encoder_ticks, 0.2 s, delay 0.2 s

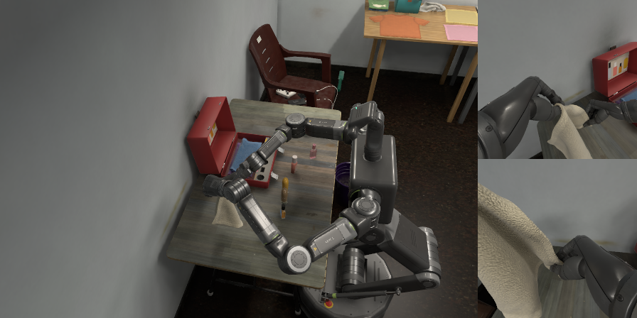R joints 88 15 -88 79 47 -36 100, 628 128 905, 5 73 -68, 100 -3 5, 0, tips 17 41 125, 22 54 126, 4 49 127, -13 47 122, -27 49 110. L joints 92 49 -55 87 83 -65 33, 619 207 1088, 12 -47 -88, -96 15 -21, 0, tips 15 -40 125, 21 -51 126, 8 -51 126, -13 -47 122, -28 -49 109. Torso joints 214. Base. Camera 248 1167 2257, 19 -68 -71, -97 -23 -4
3047,2213,1044,2947,2579,1635,3188,0,17,41,125,22,54,126,4,49,127,-13,47,122,-27,49,110,3089,2609,1423,3042,2997,1304,2419,0,15,-40,125,21,-51,126,8,-51,126,-13,-47,122,-28,-49,109,214,0,0,2048

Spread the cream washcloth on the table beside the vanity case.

3111,2257,1017,3015,2606,1548,3165,0,22,86,97,19,27,113,5,34,117,-13,46,122,-27,50,109,3093,2628,1404,3081,2944,1293,2462,0,21,-86,98,18,-24,112,5,-39,119,-13,-47,122,-28,-49,109,214,0,0,2048
